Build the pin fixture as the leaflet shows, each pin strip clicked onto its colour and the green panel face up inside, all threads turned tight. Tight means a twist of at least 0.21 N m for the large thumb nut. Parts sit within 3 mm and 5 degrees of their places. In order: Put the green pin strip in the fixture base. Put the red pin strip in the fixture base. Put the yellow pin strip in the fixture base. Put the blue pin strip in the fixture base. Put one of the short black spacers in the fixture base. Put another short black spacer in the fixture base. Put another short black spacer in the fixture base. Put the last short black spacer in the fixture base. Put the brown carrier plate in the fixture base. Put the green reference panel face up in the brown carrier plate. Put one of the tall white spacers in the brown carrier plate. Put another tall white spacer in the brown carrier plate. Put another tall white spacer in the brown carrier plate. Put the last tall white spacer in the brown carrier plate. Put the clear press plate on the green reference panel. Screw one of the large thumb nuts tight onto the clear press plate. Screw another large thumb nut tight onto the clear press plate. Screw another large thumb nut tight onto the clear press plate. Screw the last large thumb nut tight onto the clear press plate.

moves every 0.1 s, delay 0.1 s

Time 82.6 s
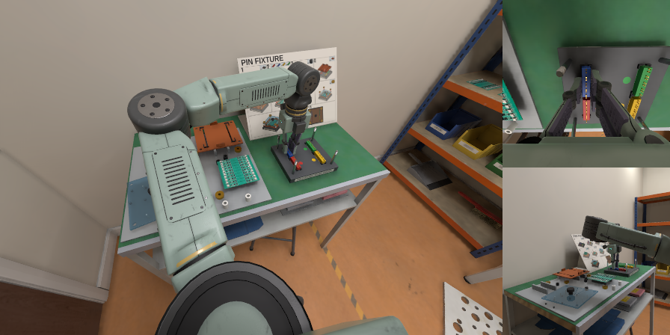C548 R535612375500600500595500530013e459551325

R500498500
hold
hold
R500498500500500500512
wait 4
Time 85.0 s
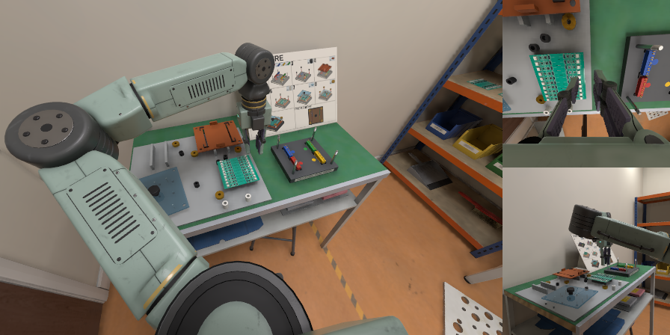C548 R497598359500600501597500525025e430546299

R441500474499503500500
R443503475
R443508475500502501500
R446515476500502501500
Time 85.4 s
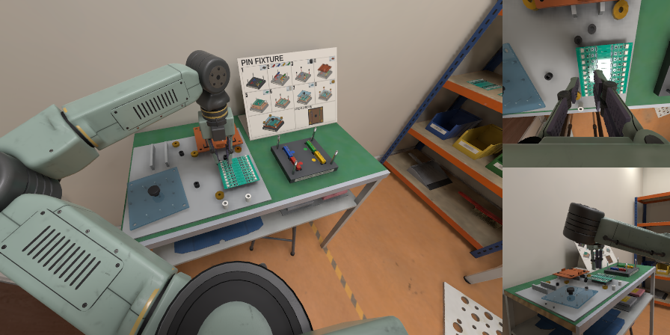C548 R473600348500600500598500522025e417550278

R454523480
R464525485499501500500
R477520490499501500500
R488511494
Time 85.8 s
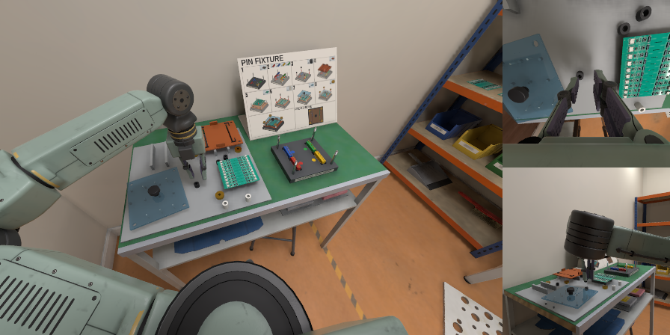C548 R458609341501600500598499520025e411557264

R495505498
hold
hold
hold
R501503500
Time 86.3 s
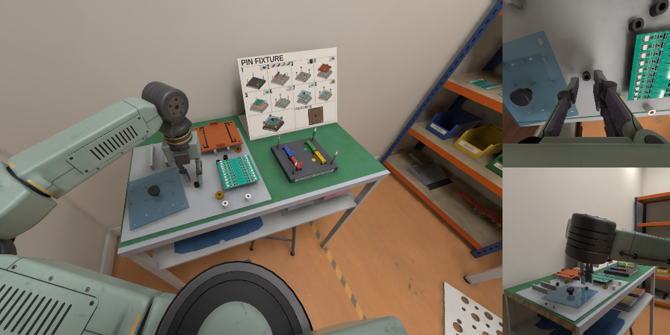C548 R457610341500600500598500520025e411557263

R501507500
R501514500e498511501
R500518500
R500516500
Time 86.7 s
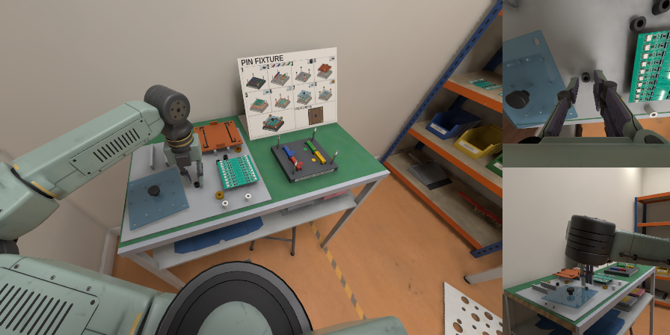C548 R457614341500600500598500520025e410561264

R499510500
R500505500
hold
hold
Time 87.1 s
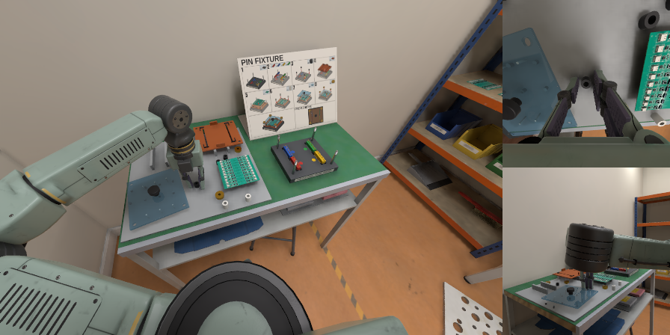C548 R457618341500600500598500520025e410562264

hold
R500500500500500500475
hold
hold
hold
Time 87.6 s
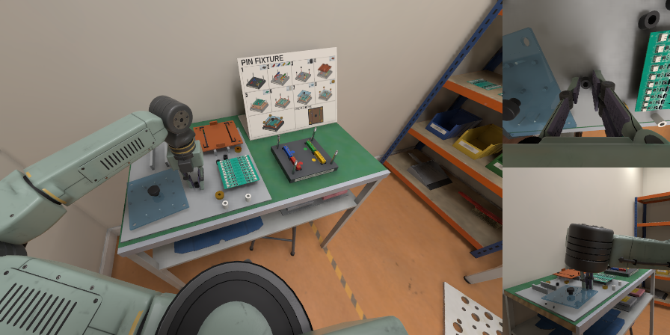C548 R457618341500600500598500520015e410562264

hold
hold
hold
hold
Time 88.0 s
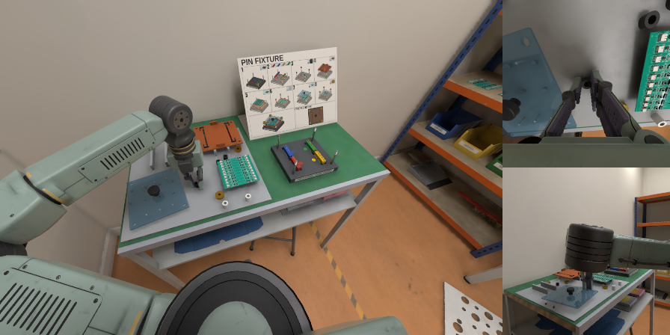C548 R457618341500600500598500520015e410562264

R500496500
R500490500
R505479501500503500500
R512466502500506500500
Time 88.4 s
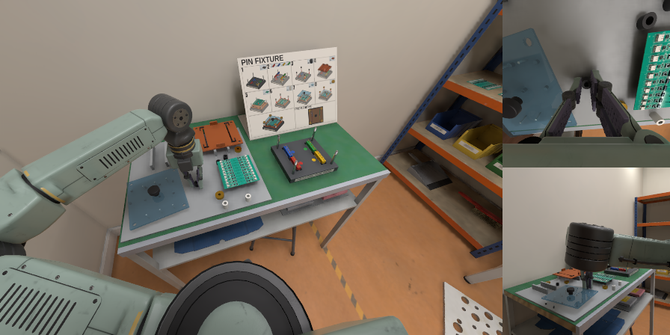C548 R457615341500600500598500519014e411560264

R524456503500511500500
R536454504500516500500
R548460506500521500500
R557472507500525500500
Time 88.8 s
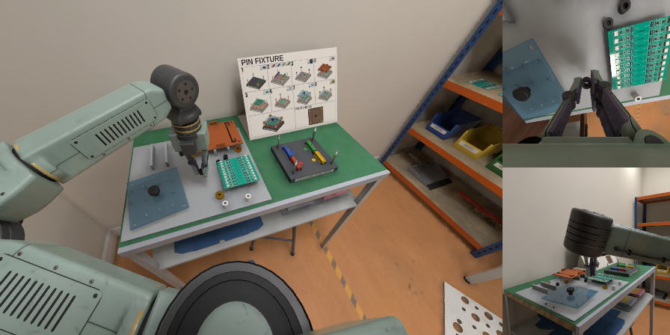C548 R468598342500600500600500501014e415550273

R561485507500527500500
R563493507500528500500
R563499507500527499500
R562501508500527499500
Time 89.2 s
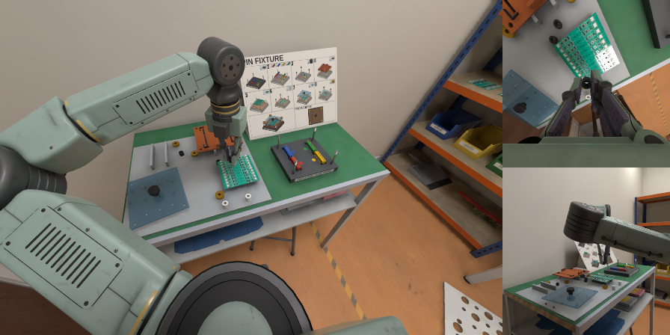C548 R493592345499600500593501464014e425547292

R563501508500528499500e536502549
R563500507500528500500e539503547
R559500507500526500500
R553500506500524500500
